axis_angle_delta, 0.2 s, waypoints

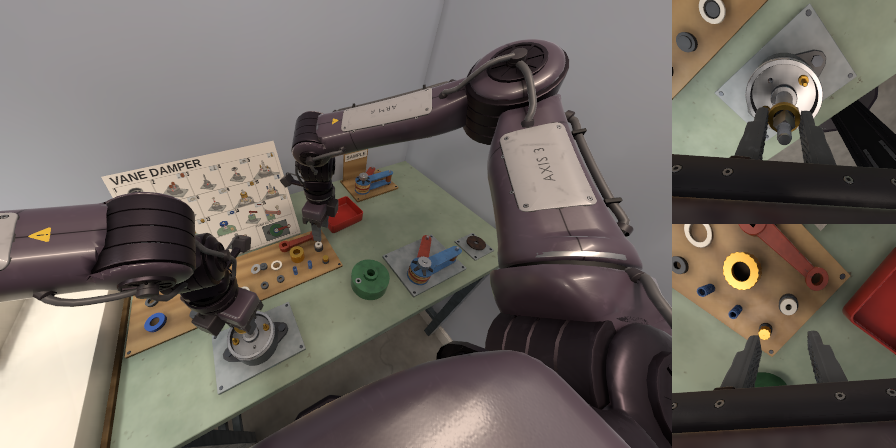R 524 -182 101, 0 0 -100, 72 -70 0, 45. L 350 59 123, 0 0 -100, -70 -71 0, 30. Base. Camera 128 -36 569, 62 -30 -73, -44 -90 0

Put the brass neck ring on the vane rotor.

right position: 0.0 0.0 0.0; rotation: -0.06 -0.08 0.99 0.8
left position: 0.0 0.0 -0.4; gripper: 0.0
base: -0.1 0.0 0.0
